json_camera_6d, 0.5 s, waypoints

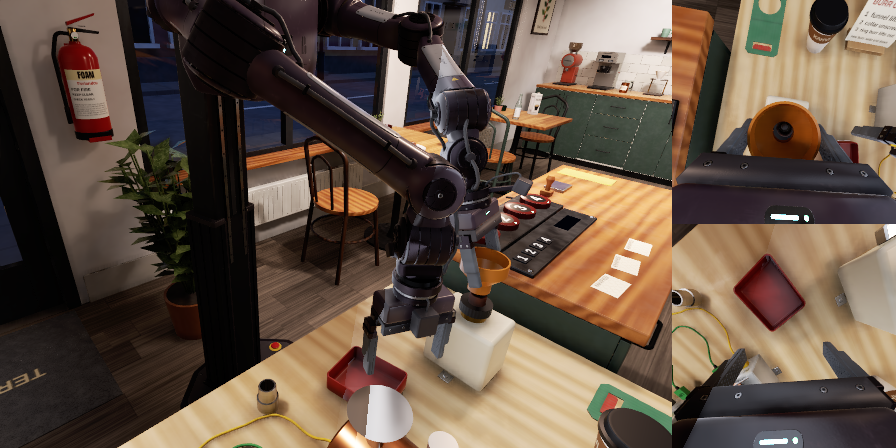R 107 207 618, -5 90 44, 94 -10 31, 110. L 270 83 713, 25 95 18, -66 30 -69, 84. Base. Camera 595, 5 -90 -44
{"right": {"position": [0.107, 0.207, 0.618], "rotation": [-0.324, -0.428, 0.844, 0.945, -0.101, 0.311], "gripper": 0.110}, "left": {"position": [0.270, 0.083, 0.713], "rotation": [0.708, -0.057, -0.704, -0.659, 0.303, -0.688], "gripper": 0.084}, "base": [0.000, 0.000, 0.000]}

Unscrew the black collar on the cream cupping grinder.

{"right": {"position": [0.171, 0.159, 0.656], "rotation": [0.140, -0.428, 0.893, 0.989, 0.095, -0.110], "gripper": 0.110}, "left": {"position": [0.286, -0.003, 0.884], "rotation": [0.709, -0.055, -0.703, -0.659, 0.304, -0.688], "gripper": 0.078}, "base": [0.000, 0.000, 0.000]}
